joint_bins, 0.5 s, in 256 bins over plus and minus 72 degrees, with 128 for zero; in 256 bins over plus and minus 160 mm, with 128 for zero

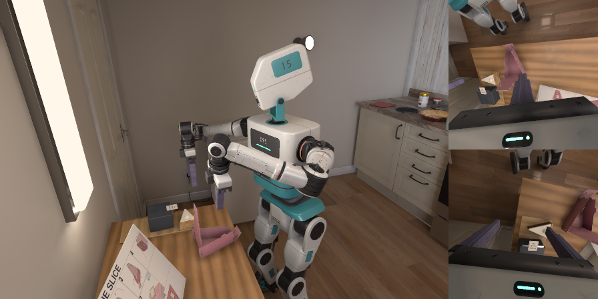R joints 74 51 -56 113 -90 108 -104, 420 -226 182, 3 8 -100, 29 95 8, 128. L joints 99 38 -74 82 -75 105 -145, 497 178 271, -6 -21 -98, 25 95 -21, 0. Torso joints 383. Base. Camera 914 942 846, -47 -80 -38, -85 53 -6

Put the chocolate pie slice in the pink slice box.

128 128 128 128 128 128 129 254 128 128 128 128 128 128 128 0 128 128 128 130
